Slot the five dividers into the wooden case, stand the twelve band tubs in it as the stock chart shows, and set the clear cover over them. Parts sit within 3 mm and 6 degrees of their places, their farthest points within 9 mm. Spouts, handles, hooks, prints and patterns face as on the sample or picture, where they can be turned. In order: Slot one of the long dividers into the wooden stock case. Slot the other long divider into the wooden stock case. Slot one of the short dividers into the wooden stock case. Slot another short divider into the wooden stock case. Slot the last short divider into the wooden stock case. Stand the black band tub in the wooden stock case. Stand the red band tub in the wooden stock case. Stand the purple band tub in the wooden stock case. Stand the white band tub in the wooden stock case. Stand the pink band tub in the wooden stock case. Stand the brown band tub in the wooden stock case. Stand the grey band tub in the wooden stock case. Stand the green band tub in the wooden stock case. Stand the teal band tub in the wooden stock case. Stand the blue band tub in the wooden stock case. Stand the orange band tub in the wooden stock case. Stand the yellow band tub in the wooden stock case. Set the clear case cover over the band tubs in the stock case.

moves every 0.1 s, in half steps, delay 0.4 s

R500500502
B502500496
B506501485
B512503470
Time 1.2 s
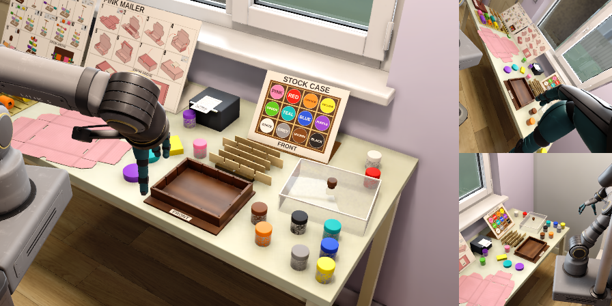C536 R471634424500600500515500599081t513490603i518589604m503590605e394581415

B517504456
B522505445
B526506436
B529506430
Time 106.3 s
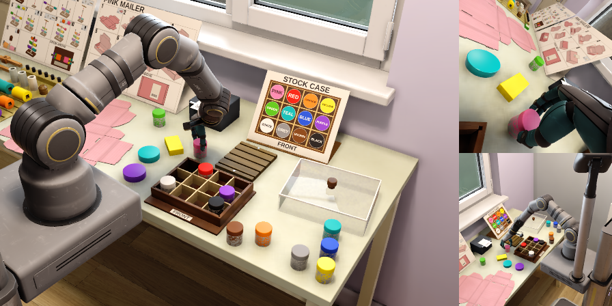C536 R482713561500600500464500593035t513513605i518560606m503561605e464609494

R481490410498518500500t501514498i500492499m500494499
R483520414498516500500t500515497i500491498
R487538436500512500500e520498470
R493538462m501494498
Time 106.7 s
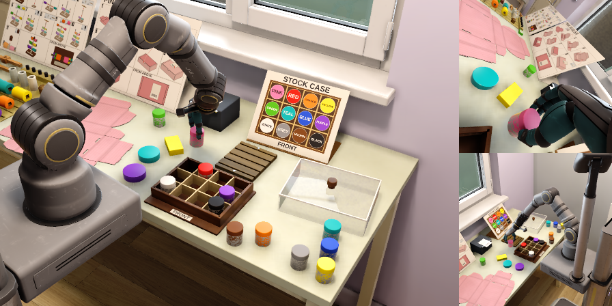C536 R480698552500600501470499596034t513515604i518561605m503561605e460595487

R498526484500504502500t501514497
hold
hold
R500500500
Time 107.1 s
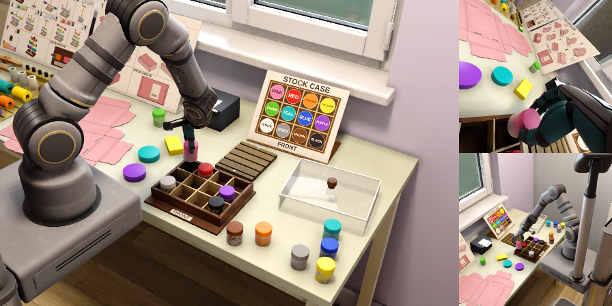C536 R477702538501600500479500598033t513515605i518560605m503561606e461589478

hold
R500502500500500498500
R500506500500500492500
R498514500500500486500
R498524498498500488500
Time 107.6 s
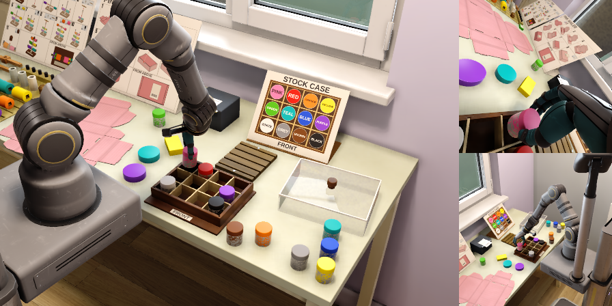C536 R477704537500600500481500598033t513515604i518560605m504560605e463591477

R498532498
R500534498
R500530500
R502522500
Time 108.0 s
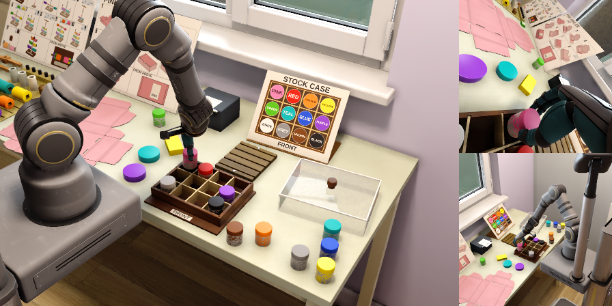C536 R477706537506600500481501598033t513515604i518560605m504560605e464591477

R502516500
R502508500
hold
hold
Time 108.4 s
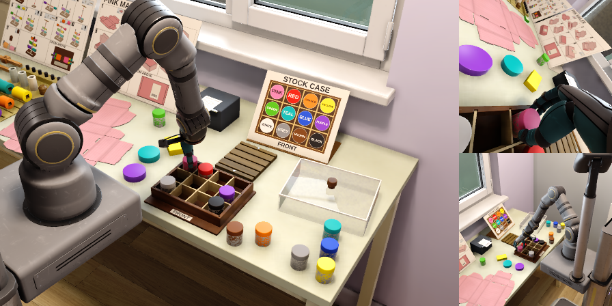C536 R477712537507600499481502598033t513515604i518560605m504560605e467595477

Rt500511498i500494499m500496499
R500500500t500504500i500498500m500499500
Rt500499500i500501500m500501500
Rt500499500i500501500m500501500
Rt500499500i500502500m500502500
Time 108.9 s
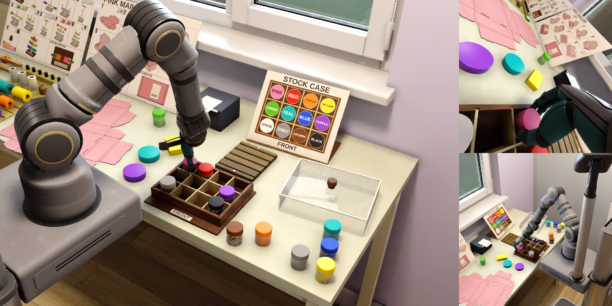C536 R477713537507600500481502598033t513514604i518560605m504560605e468597478

R502496498t500498500i500503500m500503500
R502474496t500495500i500507500m500507500
R506452490t500490500i500512500m500512500
R521442458t500492500i500511500m500511500
R541448419500502502500
R556466387500504504500
R564484371500506504500
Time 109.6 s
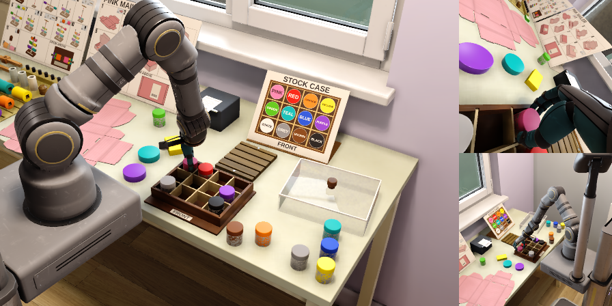C536 R477712537507600499481502598041t513511605i518565605m504564605e467596477

R566498365500506506500
R568504363500506506500
R568506363500506506500
R568506365500506506500
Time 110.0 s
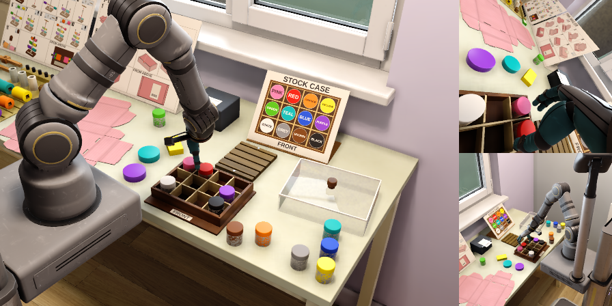C536 R483702525506600500482501598060t513503605i518575605m503575605e463587470

R564514373500506504500
R556526385
R541536417500504502500
R527538450
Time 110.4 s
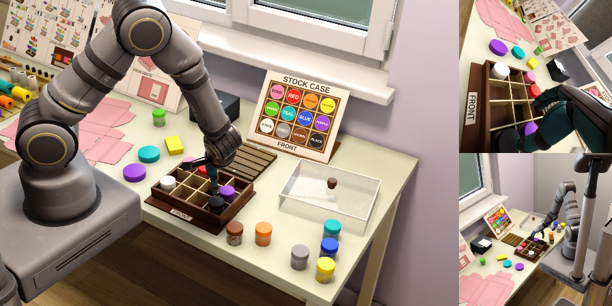C536 R495703500503600500486500599060t513503605i518575605m503575605e466587461

R512528478
hold
hold
hold
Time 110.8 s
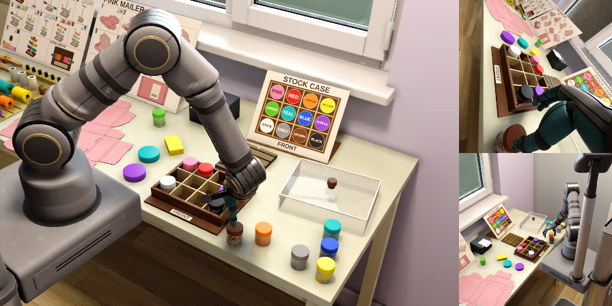C536 R505706479501600501488499599060t513503605i518575605m503575605e472592453

hold
hold
R502500502
hold
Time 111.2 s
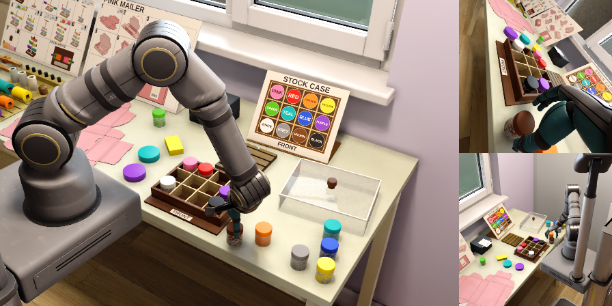C536 R507710476500600501489499599060t513503605i518575605m503575605e474595452

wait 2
R498514502498500500500t500503500i499498500m500497500
R498526502t500508500i499492500m500492500
R498526502t500512500i500488500m500488500
R500516500t500511500i500488500m500488500
Rt500511500i500488500m500488500
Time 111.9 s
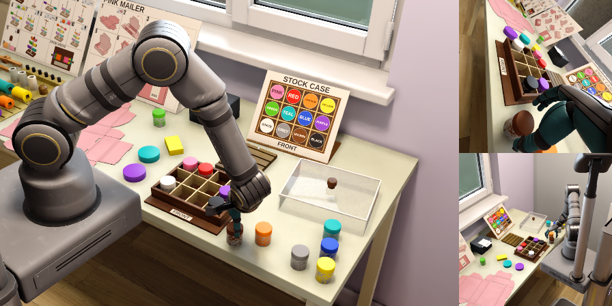C536 R507710476500600501489499599060t513503605i518575605m503575605e474595452

R500498500t500510500i500495500m500495500
R498478500t500500499i500499499m500500499
R496456504t500506499i500496499m500499499
R488424514500498500500t501511497i500492498m500496498
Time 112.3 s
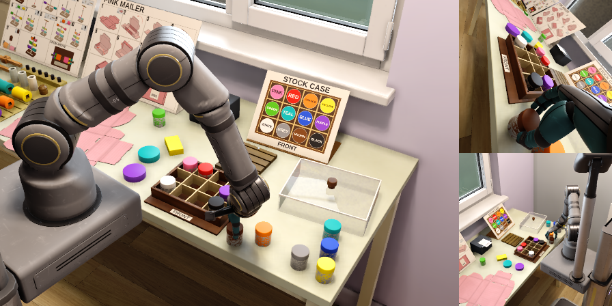C536 R507714476500600500489500599039t513513605i518564606m503564605e476598452

R476408530500496500500t501513498
R455416557500494500500t501514497i499490498m500494498
R437440579500492502500m500494499
R425468595500492502500
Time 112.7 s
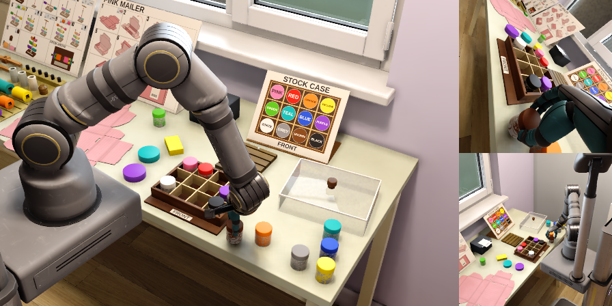C536 R506711477500600500489500599035t513514605i518562605m503562605e474596452

R423490597500492500500
R433516585502492500500
R449538567502494500500
R471548542
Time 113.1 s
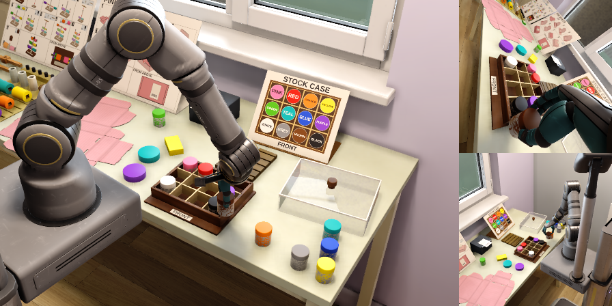C536 R499696485501600500486500599033t513515604i518561605m503561605e463584456

R486544520500498500500e530528518
R496528506e518518512
hold
hold
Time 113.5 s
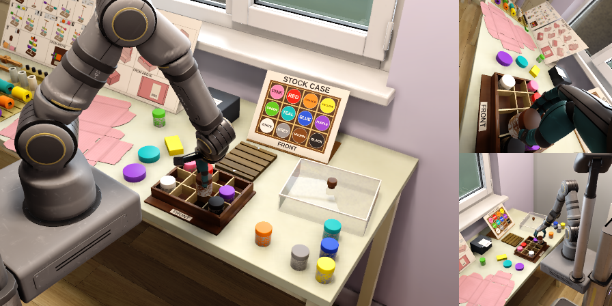C536 R487698501501600500481500598033t513515604i517561605m503560605e460583460

R500500500
hold
hold
R500506498500500502500
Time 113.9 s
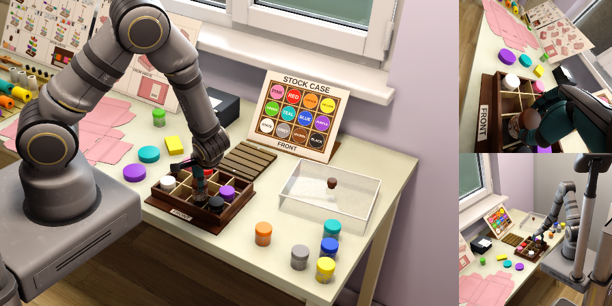C536 R485704504501600500481500598033t513515604i517561605m503560605e464586462

R500516498
R500526498
R502532500
R500532500
R500530500
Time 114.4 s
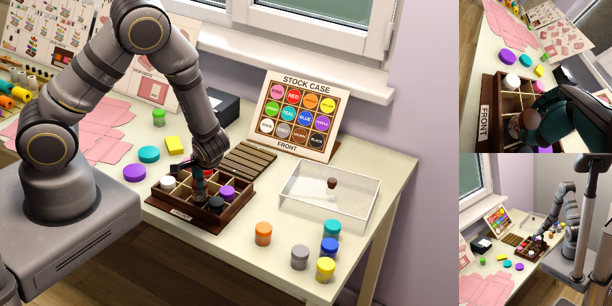C536 R485705503500600500481500598033t513515604i517561605m503560605e465586462

R500522500
R500516500
R502508500
R502504500
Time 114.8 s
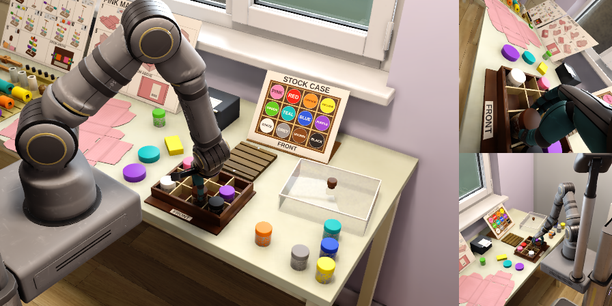C536 R485710503500600500481500598033t513515604i517561605m503560605e469590463

hold
R502502500498500500500
hold
hold
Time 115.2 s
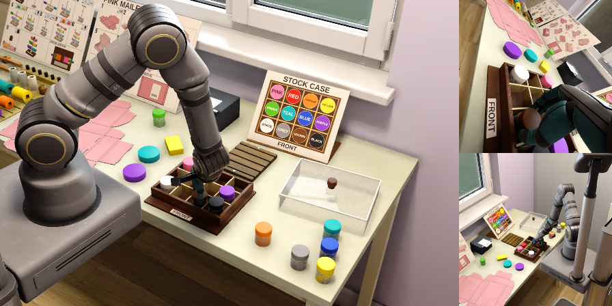C536 R485713503500600500481500598033t513515604i517561605m503560605e471593463

R502500500t500510499i500493499m501496499
Rt500504500i500498500m500499500
Rt500499500i500501500m500501500
Rt500499500
R500498500t500498500i500502500m500502500
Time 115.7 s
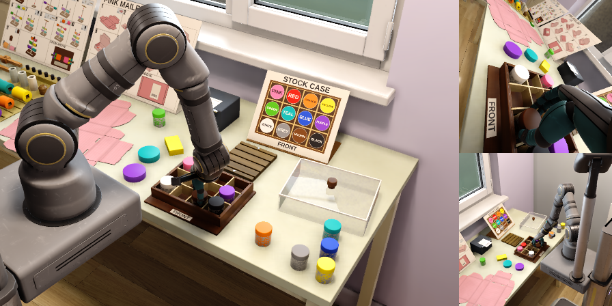C536 R485713503500600500480500598033t513515604i517561605m503560605e471593463

R500494500t500498500i500502500m500503500
R502476498t500495500i500507500m500507500
R506458494t500490500i500512500m500512500
R530446478500502500500t500492500m500511500
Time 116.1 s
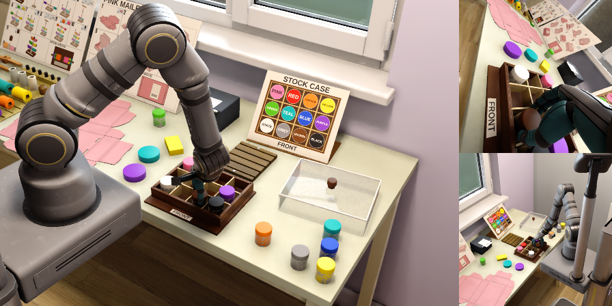C536 R485713503500600499480501598036t513513604i518562605m503561605e471593463

R557446457500504500500
R587462435500508500500
R601480421500510500500i500501500
R611496414500510500500
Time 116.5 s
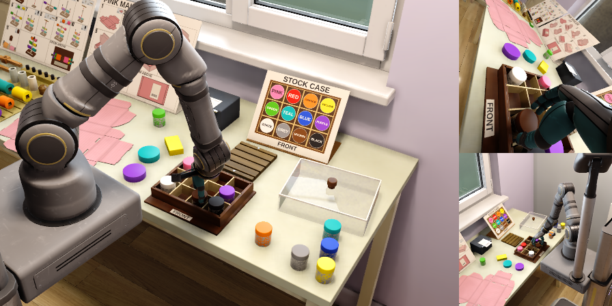C536 R486709503500600499481501598048t513508605i518569606m503569605e468590463

R613504414500510500500
R613504414500510500500
R611502414500510500500
R611502414500510498500
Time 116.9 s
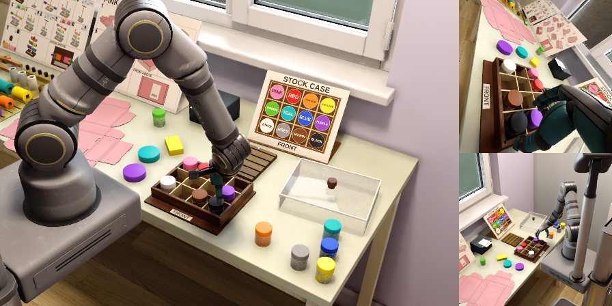C536 R499702493500600500485500599060t513503604i518575605m503576605e467588459

R609506414500510498500
R603516421500508498500
R589526433500508498500
R563536453
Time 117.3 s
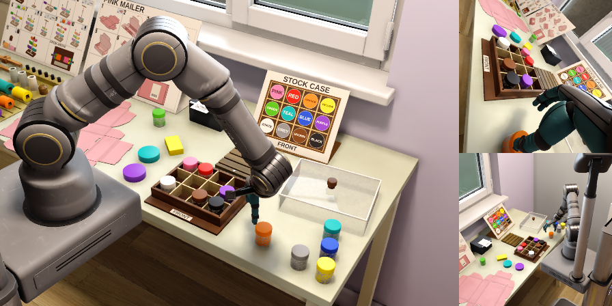C536 R519702477500600500491500600060t513503604i518575605m503576605e474596454

R538536473500504498500
R518524490
hold
R502502500
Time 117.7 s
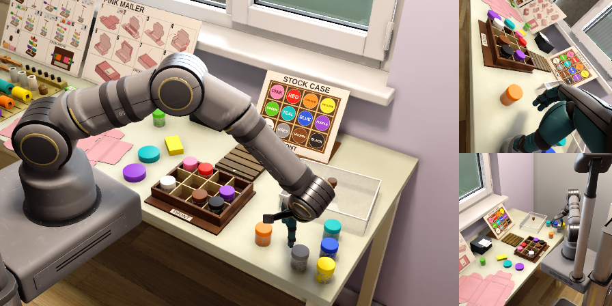C536 R538705462500600500496500600060t513503604i518575605m503576605e482609448

hold
hold
R498514502t500503500i500498500m500497500
R498526500t500509500i500492500m500492500
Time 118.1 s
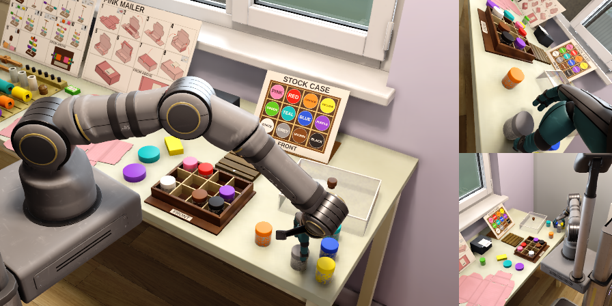C536 R543710459500600500498500600060t513503604i518575605m503576605e485617446

R498528500500500502500t500512500i500488500m500488500e506524506
R498518500t500512500i500489500m500488500
Rt500511500i500488500m500488500
R500496502t500510500i500495500m500495500
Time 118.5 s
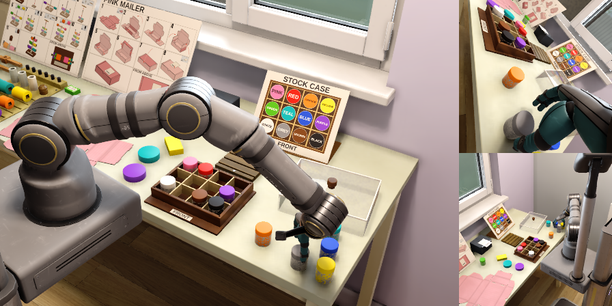C536 R543711459501600500498500600059t513504604i518575605m503575605e485617446

R498474502t500501499i500498499m501500499
R494448506t500506498i500496498m501499498
R472420522t501511497i499492498m501496498
R447408541500498500500t501513498
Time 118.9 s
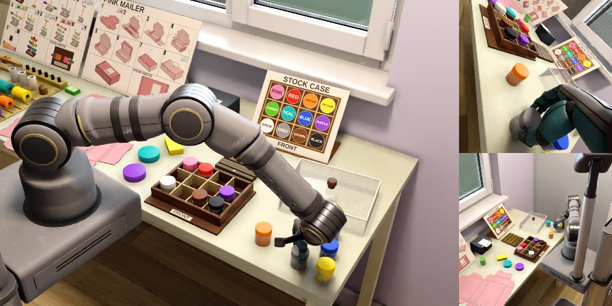C536 R542714459500600500498500600035t513515605i518562606m503562606e485621446

R417424563500496500500t501513498i499491499m500495499
R395450579
R383476588500496502500
R381488592500494502500
